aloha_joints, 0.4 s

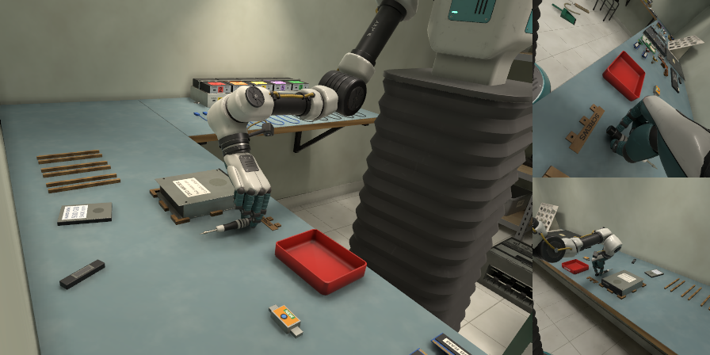R joints 25 6 70 42 -88 -87, 491 -174 824, 8 0 -100, 9 100 0, 5, tips 15 33 125, 16 61 126, 6 44 70, -10 41 62, -22 39 56. Torso joints 456. Base. Camera 978 338 1226, -66 -64 -40, -72 68 9
[0.429, 0.098, 1.223, 0.730, -1.534, -1.525, 0.05, 0.015, 0.033, 0.125, 0.016, 0.061, 0.126, 0.006, 0.044, 0.070, -0.010, 0.041, 0.062, -0.022, 0.039, 0.056, 0.456, 0.000, 0.000, 0.000]

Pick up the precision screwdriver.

[0.394, 0.102, 1.292, 0.733, -1.518, -1.531, 0.00, 0.016, 0.037, 0.124, 0.016, 0.056, 0.125, 0.006, 0.044, 0.070, -0.010, 0.041, 0.063, -0.021, 0.039, 0.057, 0.456, 0.000, 0.000, 0.000]
